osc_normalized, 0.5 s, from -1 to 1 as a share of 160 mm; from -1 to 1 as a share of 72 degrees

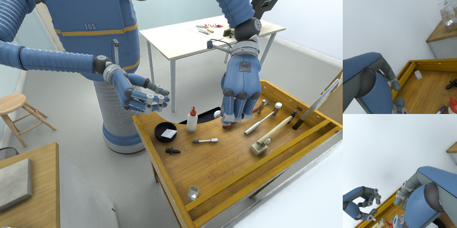R 642 364 430, 14 95 -29, 99 -14 1, 27, tips 26 49 198, 42 101 200, 11 101 199, -19 65 106. L 761 582 404, 24 -7 -97, -93 28 -25, 8, tips 30 -50 176, 32 -99 179, 11 -70 119, -18 -64 107. Camera 1115 357 826, -69 6 -72, 10 100 -1

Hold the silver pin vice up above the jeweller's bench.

[-0.098, -0.199, 0.344, 0.166, -0.020, -0.049, 0.86, 0.007, 0.051, -0.008, -0.005, -0.025, -0.003, 0.000, -0.023, -0.003, 0.000, -0.001, -0.014, 0.017, 0.009, -0.523, 0.000, -0.002, 0.164, 0.89, 0.000, 0.000, 0.000, 0.000, 0.000, 0.000, 0.000, 0.000, 0.000, 0.000, 0.000, 0.000]
